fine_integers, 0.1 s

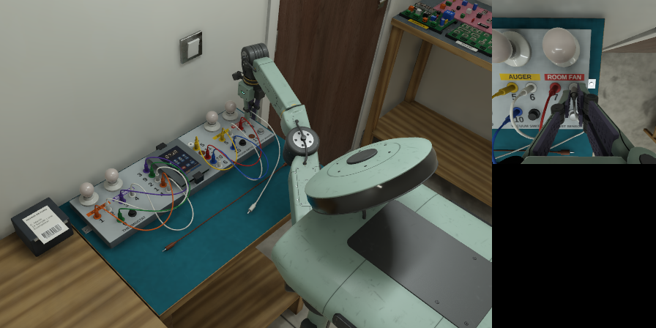R 807 -384 932, 3 0 -100, 0 -100 0, 11. Base. Camera -166 676 2112, 48 -52 -70, -70 -71 5
80671,-38367,93177,-31411,-55,-480,1070,0,0,0

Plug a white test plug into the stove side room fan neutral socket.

80708,-38271,92320,-31417,-66,-499,198,-6,-1,1
